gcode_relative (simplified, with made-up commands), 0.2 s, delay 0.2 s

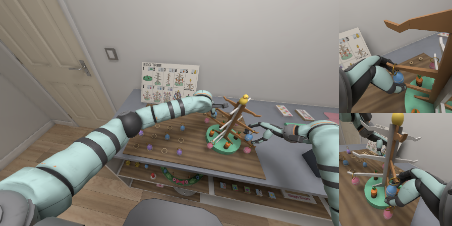R 449 -288 152, -11 50 -86, 97 25 2, 37, tips 12 15 104, 20 64 106, 5 64 105. L 575 -148 150, 0 -48 -87, -100 0 0, 36, tips 13 -15 104, 20 -64 105, 5 -64 105. Base. Head 10 41. Camera 113 12 583, 70 13 -70, 17 -99 -1

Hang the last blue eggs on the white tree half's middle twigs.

T1 G91 G1 X11.9 Y-16.5 Z35.4 A-1.7 B-1.3 C-2.0 S40.5
T2 G91 G1 X-9.8 Y27.5 Z3.8 A-3.0 B-2.3 C4.5 S39.9
